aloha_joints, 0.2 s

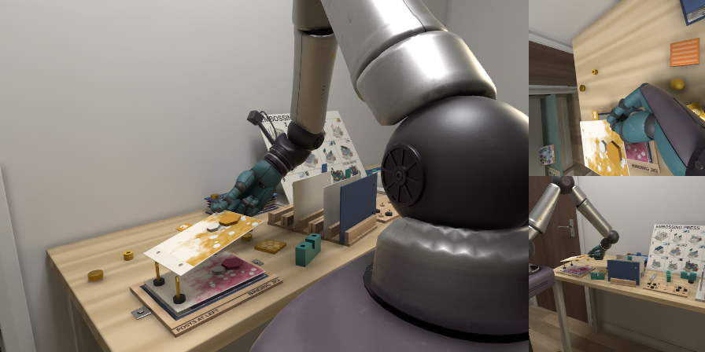R joints 27 41 -10 100 58 72 -21, 476 -63 108, -21 94 -28, 71 -5 -70, 0, tips 15 46 122, 23 51 125, 6 53 125, -10 43 56, -22 42 51. Torso joints 627. Base. Camera -23 296 298, 71 -67 -21, -69 -72 -3
[0.476, 0.716, -0.175, 1.754, 1.016, 1.260, -0.374, 0.00, 0.015, 0.046, 0.122, 0.023, 0.051, 0.125, 0.006, 0.053, 0.125, -0.010, 0.043, 0.056, -0.022, 0.042, 0.051, 0.627, 0.000, 0.000, 0.000]

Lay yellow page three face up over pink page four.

[0.495, 0.724, -0.162, 1.796, 1.065, 1.220, -0.434, 0.00, 0.017, 0.062, 0.115, 0.021, 0.041, 0.121, 0.006, 0.045, 0.121, -0.010, 0.043, 0.056, -0.021, 0.041, 0.051, 0.627, 0.000, 0.000, 0.000]
